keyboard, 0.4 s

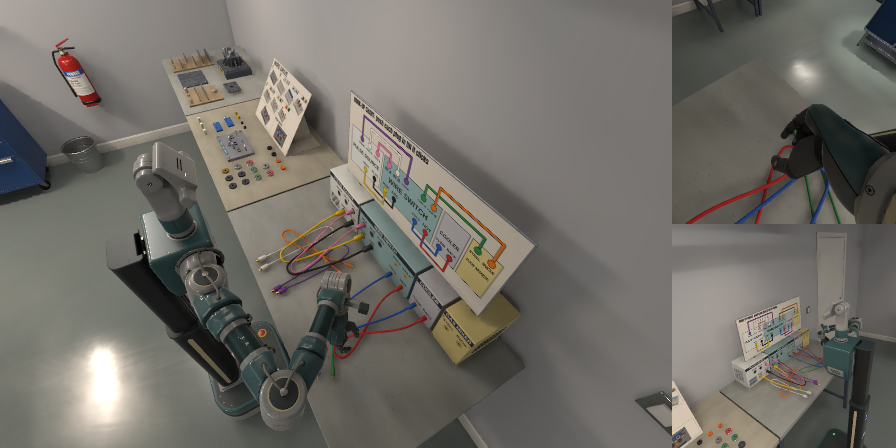R 56 975 357, 49 87 1, -54 32 -78, 18, tips 15 24 124, 15 70 125, 7 43 74, -10 40 66, -21 39 60. Base. Camera 1979, 0 76 65, 100 -1 0

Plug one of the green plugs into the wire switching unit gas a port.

> a31 f24 s22 k5 e21 j2
